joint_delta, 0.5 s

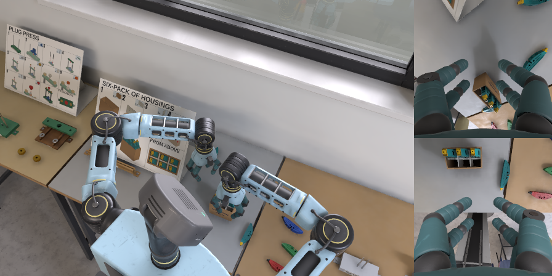R joints 98 20 -86 110 -81 93 -8, 364 1 191, 0 0 -100, 15 -99 0, 30, tips 19 -23 131, 19 23 131, -19 23 131, -19 -23 131. L joints 100 45 -101 103 -84 84 32, 471 172 130, -1 0 -100, 91 -42 -1, 42, tips 19 29 131, 19 -29 131, -19 -29 131, -19 29 131. Torso joints 713. Base. Camera -210 -269 1290, 54 34 -77, 55 -83 2

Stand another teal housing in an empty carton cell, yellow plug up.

R501500501500503502501499t500500500i500501500m500500500r500500500 L403191495054500451102501t500500500i500499500m500500500r500500500 T499 B500500500
